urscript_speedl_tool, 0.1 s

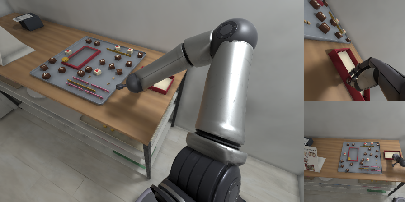R -20 485 487, 14 96 25, 22 -28 94, 3, tips 12 29 104, 17 46 105, 3 43 105, -12 41 102. Base. Head -46 52. Camera 1315, 0 78 62, 100 0 0

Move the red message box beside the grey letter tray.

speedl(in_tool([-0.010, 0.031, -0.104, 0.00, 0.00, 0.00]), a=5)
rq_move(190)
set_thumb([0.002, -0.020, 0.007])
set_index([-0.001, 0.032, 0.005])
set_middle([0.001, 0.044, 0.006])
set_ring([0.005, 0.053, 0.005])
set_base([0.000, 0.000, 0.00])
set_head([0.00, 0.00])
